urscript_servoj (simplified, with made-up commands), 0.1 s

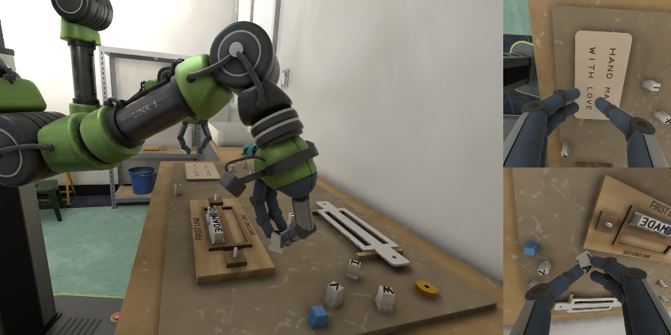R joints 9 25 94 -13 -88 -133, 654 -290 893, 10 28 -95, -60 78 16, 8, tips 0 -13 145, 12 13 147, -12 11 145. L joints -4 -9 139 -11 -91 -167, 413 220 900, -1 1 -100, 97 23 -1, 22, tips 0 20 146, 12 -19 147, -12 -19 146. Torso joints 569. Base. Camera 596 -625 1080, 2 96 -27, 100 0 7
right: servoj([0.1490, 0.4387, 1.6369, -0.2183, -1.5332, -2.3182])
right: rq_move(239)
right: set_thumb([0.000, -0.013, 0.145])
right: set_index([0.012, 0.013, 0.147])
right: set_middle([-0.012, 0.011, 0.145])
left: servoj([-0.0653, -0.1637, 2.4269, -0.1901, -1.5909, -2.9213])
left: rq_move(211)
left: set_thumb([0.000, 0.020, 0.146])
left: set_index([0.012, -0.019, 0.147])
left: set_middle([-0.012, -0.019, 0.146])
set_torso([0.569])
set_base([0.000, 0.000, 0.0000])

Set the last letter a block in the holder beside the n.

right: servoj([0.0775, 0.3586, 1.8043, -0.1235, -1.6085, -2.4768])
right: rq_move(255)
right: set_thumb([0.000, -0.009, 0.144])
right: set_index([0.012, 0.007, 0.145])
left: rq_move(212)
left: set_thumb([0.000, 0.020, 0.147])
left: set_index([0.012, -0.018, 0.147])
set_base([0.000, 0.000, 0.0005])
